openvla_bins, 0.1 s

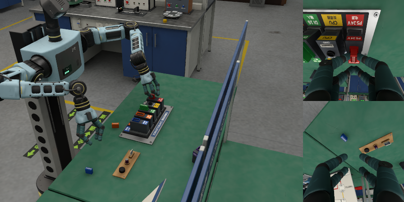R -241 158 1199, 24 95 21, 81 -32 49, 26, tips 18 -21 131, 19 21 131, -19 21 131, -19 -21 131. L 18 -36 1597, 40 86 33, 37 -48 80, 6, tips 18 12 129, 19 -11 129, -19 -3 130, -19 6 130. Base. Camera 939, -1 -84 -54

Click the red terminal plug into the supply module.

128 128 128 128 128 128 59 128 128 128 128 128 128 128 128 128 128 128 128 128 127 127 128 128 128 0 128 128 128 128 128 128 128 128 128 128 128 128 128 128 128
